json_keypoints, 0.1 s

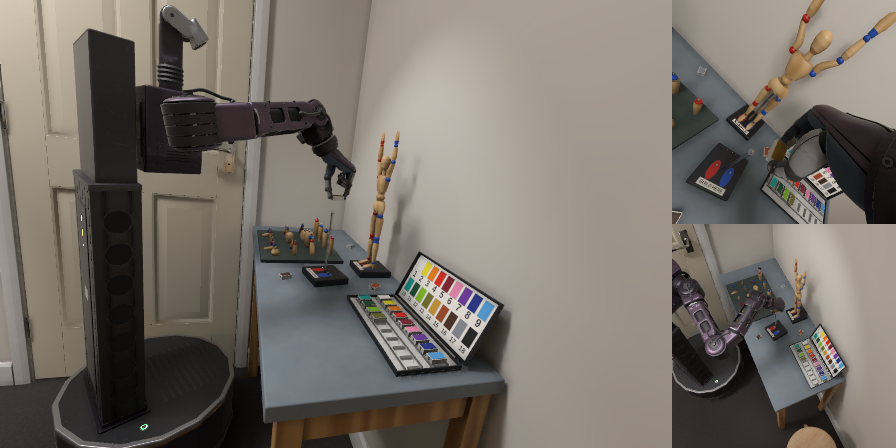R 297 -471 240, 0 0 -100, 92 -38 0, 15, tips 12 20 104, 12 57 105, 6 38 53, -9 35 47, -18 35 43. Base. Camera -276 -1017 345, 71 67 -22, 70 -70 12
{"arm": {"points": [296.1, -470.7, 360.1, 280.3, -464.3, 240.0, 312.8, -477.8, 240.2], "thumb": [12.2, 19.8, 104.4], "index": [12.2, 57.4, 105.4], "middle": [5.8, 37.8, 52.7], "ring": [-8.5, 35.3, 47.3], "little": [-18.1, 34.8, 42.6]}, "base": [0.0, 0.0, 0.000]}

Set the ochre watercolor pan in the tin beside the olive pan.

{"arm": {"points": [295.7, -470.4, 360.4, 286.7, -466.9, 240.3, 305.7, -474.8, 240.4], "thumb": [13.7, 32.8, 101.6], "index": [13.9, 45.1, 102.2], "ring": [-8.8, 34.6, 48.0], "little": [-17.8, 34.8, 42.5]}, "base": [-7.5, -27.4, -0.109]}
